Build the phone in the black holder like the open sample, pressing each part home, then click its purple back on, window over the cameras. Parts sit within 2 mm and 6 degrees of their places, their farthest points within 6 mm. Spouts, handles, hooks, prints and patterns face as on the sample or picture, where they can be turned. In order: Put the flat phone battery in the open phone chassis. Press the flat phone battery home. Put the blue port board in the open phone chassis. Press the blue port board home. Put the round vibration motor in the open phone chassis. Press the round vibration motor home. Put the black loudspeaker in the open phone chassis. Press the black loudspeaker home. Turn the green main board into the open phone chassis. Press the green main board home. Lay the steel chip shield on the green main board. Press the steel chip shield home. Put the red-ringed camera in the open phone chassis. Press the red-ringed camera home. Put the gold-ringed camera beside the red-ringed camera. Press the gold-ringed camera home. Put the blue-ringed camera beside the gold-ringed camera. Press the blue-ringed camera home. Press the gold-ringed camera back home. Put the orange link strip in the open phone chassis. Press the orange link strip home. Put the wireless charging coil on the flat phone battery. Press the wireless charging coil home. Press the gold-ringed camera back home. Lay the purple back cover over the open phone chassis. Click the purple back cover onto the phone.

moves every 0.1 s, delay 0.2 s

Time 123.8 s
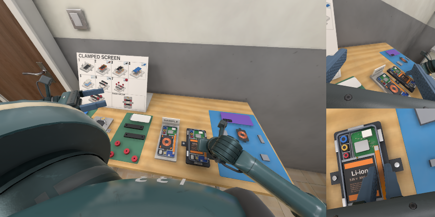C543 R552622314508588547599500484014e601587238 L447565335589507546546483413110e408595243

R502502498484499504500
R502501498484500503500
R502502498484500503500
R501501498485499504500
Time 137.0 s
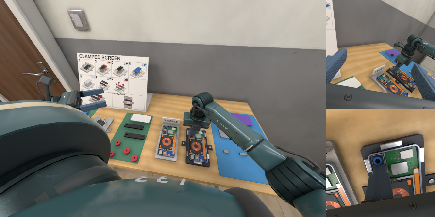C543 R540624332500600502599501484000e577573266 L447565335589507546546483413110e408595244

R500484500
R500482499
R500484500
R500491500
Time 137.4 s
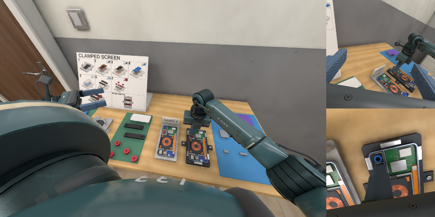C543 R540619331499600500599501484000e578570266 L447565335589507546546483413110e407595244

R500497500
hold
hold
R503498501501499499540
R506496503502497499540
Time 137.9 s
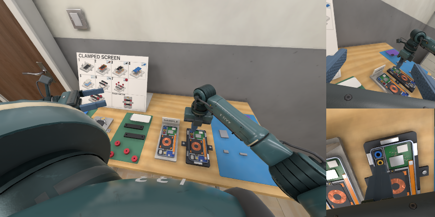C543 R540616331499600500599501484000e578569267 L447565335589507546546483413110e407595243

R515493507505494500540
R524490510507490501540
R531490513509487501540
R533493514510486501540
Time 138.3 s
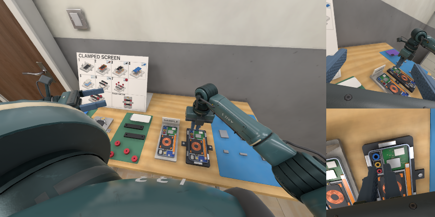C543 R544614333500600505600501490022e583568265 L447565335589507546546483413110e408595243

R534497515511485500540
R533499514511485500540
R531499513510487500532
R528499512508489501500
